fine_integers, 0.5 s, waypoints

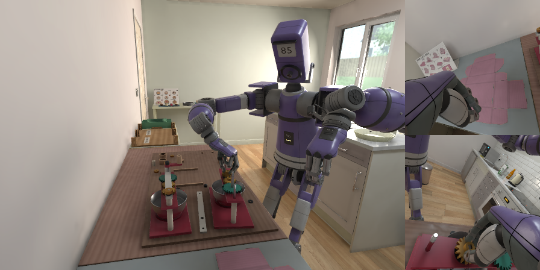R 470 -24 155, -4 2 -100, -46 89 3, 13, tips 15 32 125, 24 60 126, 6 60 126, -10 43 56. L 521 331 274, -1 0 -100, -100 -8 1, 0, tips 14 -41 124, 24 -50 125, 6 -50 125, -10 -41 61. Base. Camera 1086 544 542, -62 -73 -28, -76 65 0
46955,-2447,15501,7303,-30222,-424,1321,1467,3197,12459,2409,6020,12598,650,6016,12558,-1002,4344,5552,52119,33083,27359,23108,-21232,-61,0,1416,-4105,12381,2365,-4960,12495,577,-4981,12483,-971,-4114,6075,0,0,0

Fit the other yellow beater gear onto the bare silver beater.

46956,-2468,14840,7294,-30233,-411,18,1606,3925,12291,2285,5471,12443,646,5805,12451,-999,4300,5590,52114,33068,27375,23108,-21234,-57,0,1457,-4447,12282,2323,-4833,12445,637,-4819,12399,-972,-4116,6067,0,7,0
